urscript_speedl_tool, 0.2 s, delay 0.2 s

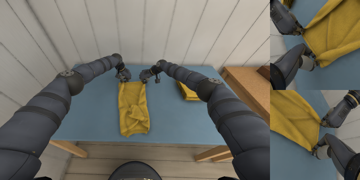R 74 559 583, 6 97 25, -99 2 16, 0, tips 15 37 125, 17 51 125, 6 45 63, -10 43 56, -22 42 51. L -94 546 582, -40 90 20, -91 -38 -15, 0, tips 16 -39 123, 16 -55 124, 6 -45 63, -10 -43 56, -22 -42 51. Base. Head 0 48. Camera 578, 0 74 67, 100 0 0

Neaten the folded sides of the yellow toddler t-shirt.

speedl(in_tool([0.000, 0.000, 0.000, 0.00, 0.00, 0.00]), a=5) # right
rq_move(255) # right
set_thumb([0.000, 0.000, 0.000]) # right
set_index([0.000, 0.000, 0.000]) # right
set_middle([0.000, 0.000, 0.000]) # right
set_ring([0.000, 0.000, 0.000]) # right
set_little([0.000, 0.000, 0.000]) # right
speedl(in_tool([0.011, 0.000, 0.008, -0.04, -0.01, 0.01]), a=5) # left
rq_move(255) # left
set_thumb([0.000, 0.000, 0.000]) # left
set_index([0.000, 0.000, 0.000]) # left
set_middle([0.000, 0.000, 0.000]) # left
set_ring([0.000, 0.000, 0.000]) # left
set_little([0.000, 0.000, 0.000]) # left
set_base([0.000, 0.000, 0.00])
set_head([0.00, 0.00])
